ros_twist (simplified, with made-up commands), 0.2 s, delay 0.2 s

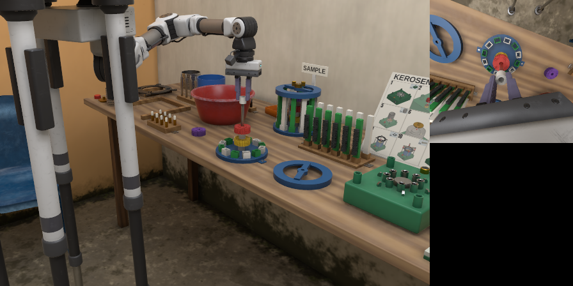R 523 -294 206, 0 0 -100, -22 98 0, 21. Base. Camera -674 -963 558, 78 51 -35, 55 -84 0

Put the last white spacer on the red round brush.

twist: {linear: {x: 0.000, y: 0.000, z: -0.131}, angular: {x: 0.00, y: 0.00, z: 0.00}}
gripper: {position: 0.001}
cmd_vel: {linear: {x: 0.000, y: 0.000}, angular: {z: 0.00}}
